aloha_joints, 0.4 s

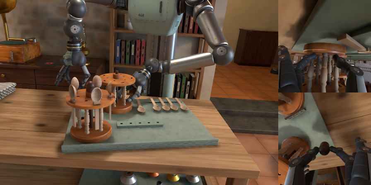R joints 96 14 -114 64 -71 16 -142, 641 -125 132, -1 3 -100, 23 -97 -3, 26, tips 0 -24 145, 23 86 141, 0 20 146, -23 86 141. L joints 38 39 -99 116 41 -55 -47, 494 36 50, 77 -28 -58, 35 94 1, 44, tips 0 32 145, 23 -99 132, 0 -30 146, -23 -103 129. Torso joints 825. Base. Camera 1376 484 451, -86 -36 -35, -41 91 6
[0.662, 0.678, -1.725, 2.028, 0.714, -0.961, -0.825, 0.35, 0.000, 0.032, 0.145, 0.023, -0.099, 0.132, 0.000, -0.030, 0.146, -0.023, -0.103, 0.129, 1.667, 0.249, -1.992, 1.116, -1.232, 0.276, -2.477, 0.21, 0.000, -0.024, 0.145, 0.023, 0.086, 0.141, 0.000, 0.020, 0.146, -0.023, 0.086, 0.141, 0.825, 0.000, 0.000, 0.000]

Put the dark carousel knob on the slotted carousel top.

[0.659, 0.677, -1.723, 2.019, 0.697, -0.955, -0.809, 0.35, 0.000, 0.031, 0.144, 0.023, -0.103, 0.129, 0.000, -0.032, 0.147, -0.023, -0.103, 0.129, 1.859, 0.221, -2.049, 1.291, -1.228, 0.400, -2.433, 0.09, 0.000, -0.013, 0.142, 0.023, 0.081, 0.143, 0.000, 0.006, 0.140, -0.023, 0.081, 0.143, 0.827, 0.000, 0.000, 0.000]
